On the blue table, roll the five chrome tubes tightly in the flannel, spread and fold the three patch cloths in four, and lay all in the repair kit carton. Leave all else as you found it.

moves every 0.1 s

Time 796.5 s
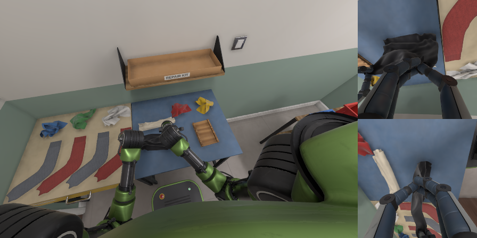C558 R478682334490598515515517403000t500493645i512502646m488504647e548658255 L437677325510595530403502523000t500509645i512498646m488497646e437658226

R494521529499500500500 L494522529498496501500
R493522529 L494522529498496500500
R493522528 L494522528499496499500
R494522528500500500500 L494522528499496499500
R494521526 L494521526500496499500
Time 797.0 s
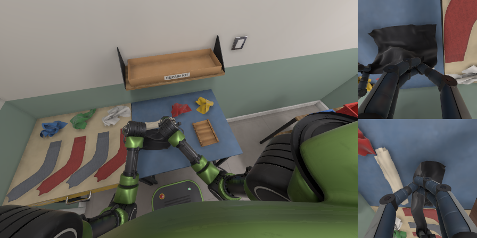C559 R477692346490599514516515402000t500493645i512502646m488504647e545657261 L437686336508596528401503517000t500509645i512498646m488497646e441657236

R495520524 L494519524500496499500
R496516519 L495516519500496499500
R497512514 L497512514
R499506508
L500502502
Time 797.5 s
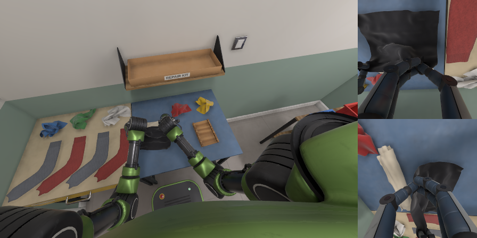C559 R476698354490599513516515402000t500493645i512502646m488504647e541657265 L435693344508596527401505512000t500509645i512498646m488497646e442657243

hold
hold
R500500499
hold
hold
hold
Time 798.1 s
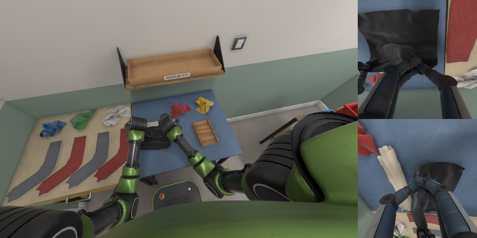C559 R475699355490599514516515402000t500493645i512502646m488504647e541657266 L435693345508596528401505512000t500509645i512498646m488497647e442657243

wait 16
R500502499 L499501502500499500500
R500506500 L499503504499499500500
R499511500501500499500 L498507506498498500500
R499515500502500499500 L498511505497498500500
R500516498502501499500 L498515501496497500500
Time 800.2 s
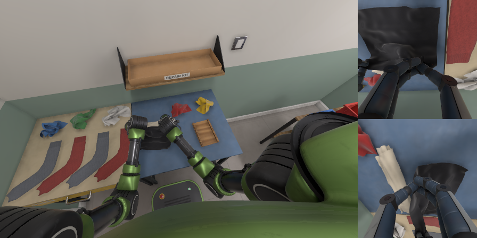C559 R475702355491598515516516403000t500493645i512502646m488504647e541657266 L434696347507596526401505510000t500509645i512498646m488497647e442657246

R501517494 L499516497495497500500
R502514489501501499500 L501515491495496501500
R502511485501502499500 L502514486495497501500
R503508482 L503513483496497500500
R504508481500502500500 L503513482496497500500
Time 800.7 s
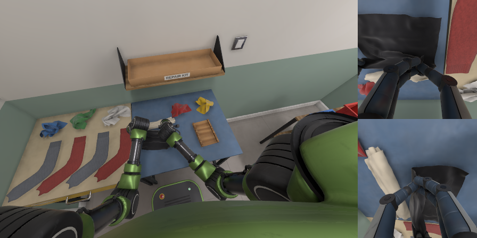C559 R476708350492598516514517403000t500493645i512502646m488504647e543657262 L434702343506598519400505505000t500509645i512498646m488497647e442657246

R504508482499501500500 L503513482495497500500
R503509483498501499500 L503514483495498500500
R502509484497501498500 L503515485495499500500
R502510485496502498500 L503516485495499500500
R502510485496502497500 L502516486495499500500
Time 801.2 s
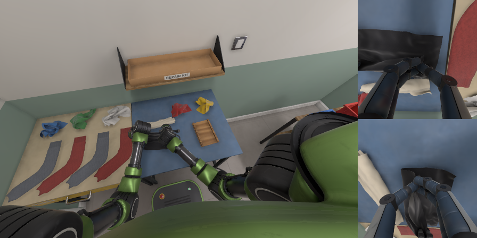C559 R477712344494599514513515402000t500493645i512502646m488504647e546657260 L435708337505599513400505502000t500509645i512498646m488498647e442657243

R502510485496502497500 L502516486495498500500
R502509486496501498500 L502515487495499500500
R502508488496501498500 L502514487496499500500
R502506490 L502512490497499501500
R501505492498501499500 L502509492498499501500
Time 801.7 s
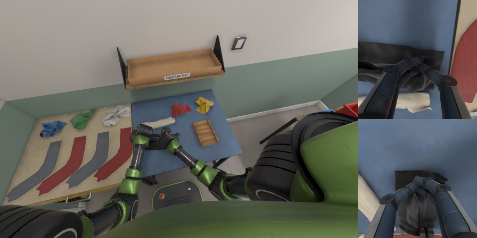C559 R478716338498600508511508401000t500493645i512502646m488504647e546657259 L436716331505600506400505499000t500509645i512498646m488498647e442657242

R501503495
L500502497499500500500
L500500499
hold
hold
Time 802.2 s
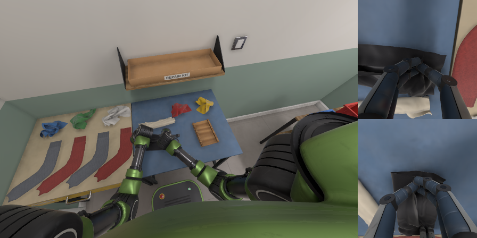C559 R478717337498600507510507401000t500493645i512502646m488504647e546657259 L436717330504600504400504499000t500509645i512498646m488498647e442657242

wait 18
R500501499499501499500 L500500498500501500500
R500502499497503499500 L500502497499503501500
R500503498496504499500 L500503496498504501500
R501503498496504500500 L501503495498504502500
R501502499497503499500 L501503495498504502500
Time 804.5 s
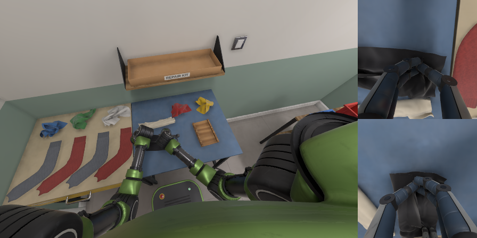C559 R478718336499600503506503400000t500493645i512502646m488504647e545657261 L436718329503600502400503503000t500509645i512498646m488497647e442657241

R501502499497503499500 L500503495498503502500
L500502497498502501500
L500501498
R500501499499501500500
hold
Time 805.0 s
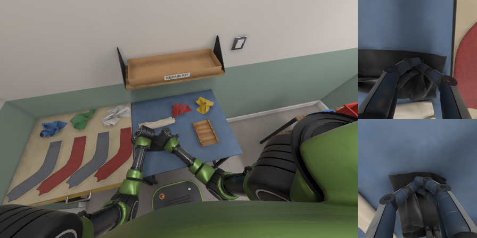C559 R478719336500600500504500400000t500493645i512502646m488504647e543657262 L436719328502600500400502506000t500509645i512498646m488498647e442657241

hold
R501501498t500527483 L499501499t500474485i500521488m500521488
R501501497t500515490i500491494m500489493 L498501499t500484491i500511493m500511493
R501501496t500492499i500514500m500511499 L497500499500500500500t500504498i500490499m500491498
R500500495t500475501i500524501m500522500 L496500499t500518501i500476501m500480500
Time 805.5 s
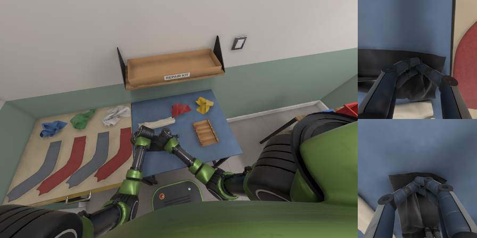C559 R478719336500600500503500400000t500491644i512506645m488507645e543657262 L435719328502600500400502506000t500509643i512494645m488494645e442657241

R500500495t500473501i500532501m500530500 L496500499t500522502i500476501m500476501
R500499496t500476501m500523501 L497499500i500480501m500479501
R501500496t500484499i500513500m500512500 L497499500t500508501i500491500m500489501
R501500496t500490499i500504500 L497499500t500502500m500496500
R501500496t500494500 L497500499
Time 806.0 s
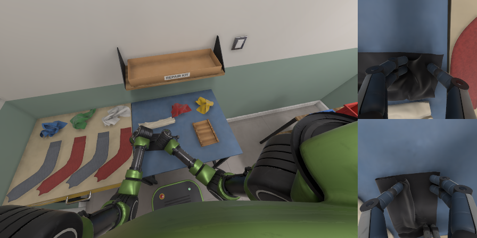C559 R478719334500600500503500400055t500461645i512533647m488533646e544657261 L434719328502600500400502506040t500529646i512472647m488472647e442657241

R500499496t500503500i500498500m500498500 L497500499
R500499496t500512499i500494499m500494499 L497500499
R500499496t500519497i500489498m500488498 L496499500
R500500496t500519496i500487497m500487497 L496499500
R500500496t500511499i500491499m500491499 L496499500
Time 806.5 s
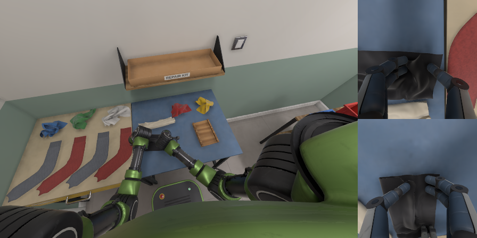C559 R478719333500600500503500400030t500476643i512524645m488523645e545657260 L432719328502600500400502506040t500529645i512472647m488472647e442657241

R501499496t500504501 L497499499
R501499496t500486504i500512503m500513503 L497500499
R501499496i500513502
R500500495
R500500495t500493500m500505500
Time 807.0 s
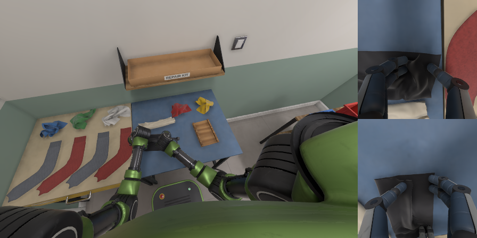C559 R478719331500600500503500400045t500469645i512531647m488531647e546657260 L431719328502600500400502506040t500529645i512472647m488472647e442657241

Rt500495500
R501500497t500496500
hold
hold
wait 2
R500498500500501500500t500503500i500496500m500496500 L502498500t500496500i500504500m500504500
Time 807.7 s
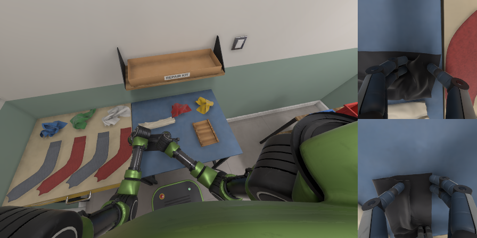C559 R478719330500600500503500400052t500464645i512533647m488533647e546658259 L431719328502600500400502506040t500529645i512472647m488472647e442657241

R501495500501502500500t500505500i500495500m500495500 L503496501t500495500i500505500m500505500
R501490500501505500500m500495500 L503496502m500505500
R501486499502507501500t500505500i500496500m500496500 L503498502t500495500i500505500m500505500
R501483499502509501500t500505500m500497500 L504499501t500495500i500505500m500505500
R501483499502511501500t500504499i500497499m500496499 L504500500t500495500i500505500m500505500
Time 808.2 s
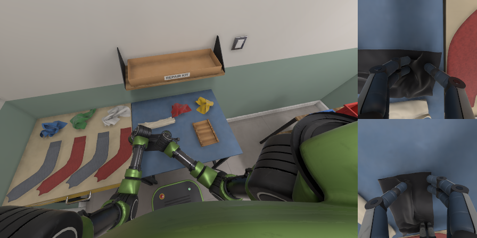C559 R478715330499600502495502400040t500470645i512527647m488527647e546658259 L432718329502600500400502506026t500522645i512479647m488479647e442657242

R501487499502513501500t500512497i500490498m500490498 L504499499t500495500i500505500m500505500
R501491499501515502500t500503500i500498500m500497500 L504499499t500495500i500505500m500505500
R501495498500516502500t500499501i500502501m500502501 L504499499t500495500i500505500m500505500
R501496499500516502500m500505501 L504500499t500495500i500505500m500505500
R501497498500516502500 L504500499t500495500i500505500m500505500
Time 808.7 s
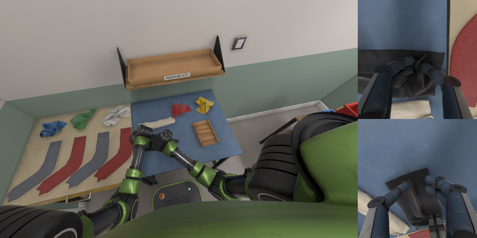C559 R479711330497600503474503404034t500474645i512525647m488524647e545657260 L434718329502600500400502506012t500515645i512486647m488486647e442657242

R501498498500516503500i500501500 L504500499t500495500i500505500m500505500
R501498498500516503500 L505499499t500495500i500505500m500505500
R500498497499517503500 L504499499t500495500i500505500m500505500
R500498497499517502500 L503499499t500495500i500505500m500505500
R501498497499516502500 Lt500495500i500505500m500505500
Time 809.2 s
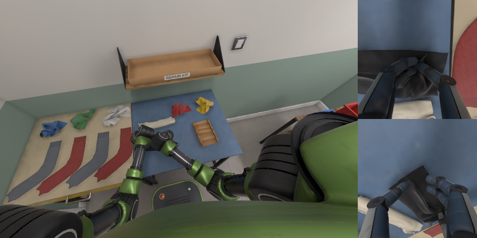C559 R479710329494600504450500413036t500473645i512526647m488526647e543657261 L435718329502600500400502506000t500508646i512492647m488492647e442657242

R501498497500515502500 Lt500495500i500506500m500506500
R501498497500514502500 Lt500493499i500507499m500507499
R501498497500511502500 Lt500496498i500504498m500504498
R501499498500509501500 Lt500487494i500511495m500510495
Lt500480489i500517492m500516492
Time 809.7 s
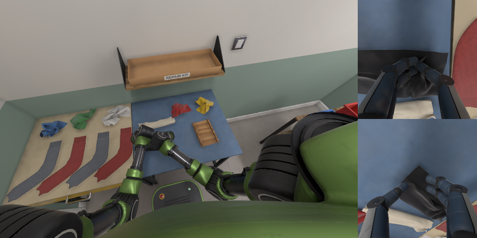C559 R479710329492600505435499424036t500473645i512526647m488526647e542657262 L436718329502600500400502506000t500507647i512493648m488494648e442657242

Lt500475486i500521490m500520490
hold
R500499499
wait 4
L501497500500501500500
L501493500500502500500
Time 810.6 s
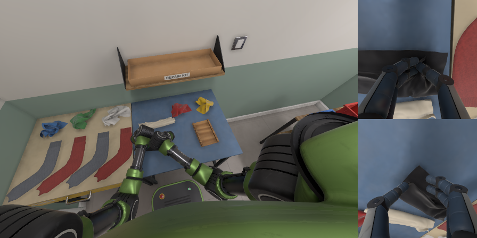C559 R479710329492600505433499426036t500473645i512526647m488526647e542657262 L436718329502600500400502506000t500506646i512494648m488495647e442657242

L501488501501504499500
L500484502501505499500
L501482505501507498500
L502481508501508498500
L503485512501511498500
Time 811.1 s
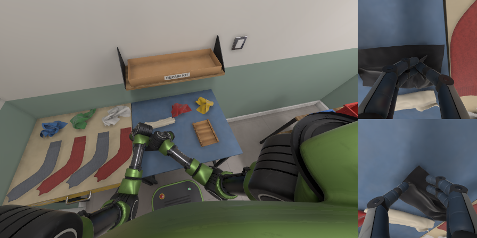C559 R479710329492600505433499426036t500473645i512526647m488526647e542657262 L436711331504600501401504516000t500506646i512494648m488495647e442657242

L504490515501513498500
L505496518501513498500
L505500519502512498500
L505502519502510498500
L505504516501508498500
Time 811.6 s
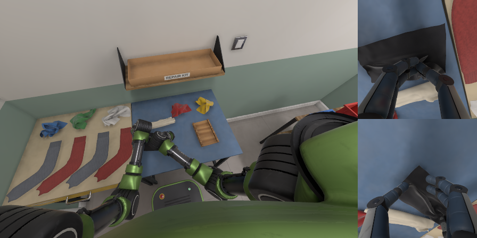C559 R479710329492600505433499426036t500473645i512526647m488526647e542657262 L438710339507600501406507533000t500506646i512494648m488495647e442657246

L504504513501506499500
L503504509501504499500
L502503505
hold
hold
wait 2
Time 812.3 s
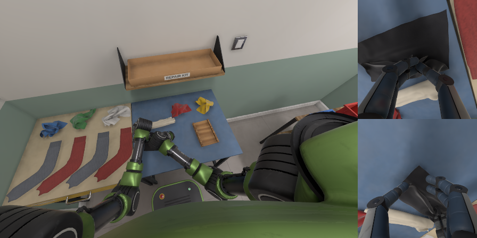C559 R479710329492600505433499426036t500473645i512526647m488526647e542657262 L439712342509600502408507538000t500506646i512494648m488495647e443656249

hold
hold
hold
L500499499500501500500
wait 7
L501502500t500477487i500519490m500518491
L500505501t500487492i500510494m500509495
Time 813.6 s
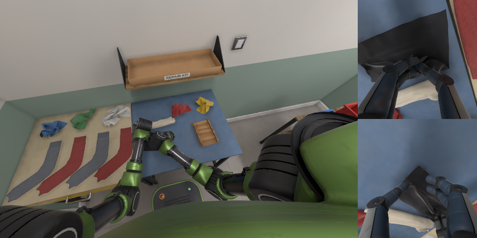C559 R479710328492600505433499426036t500473645i512526647m488526647e542657262 L439712342509600501408507539000t500506646i512494648m488495647e443656249

L500507502t500506498i500493498m500492499
L500506502t500517499i500481499m500486499
Lt500522500i500479500m500478500
Li500483501
L500497499t500508500i500492500m500490500
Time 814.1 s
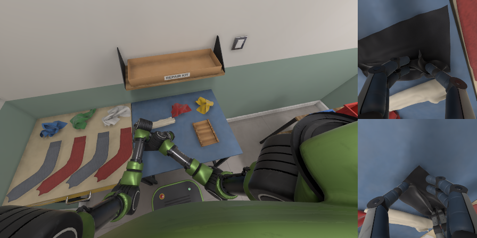C559 R479710328492600505433499426036t500473645i512526647m488526647e542657262 L439714343509600502408507538034t500527645i512475647m488475647e443656249

L500496499t500502500i500498500
L500496499
hold
hold
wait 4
R500500499500501500500 L500496500
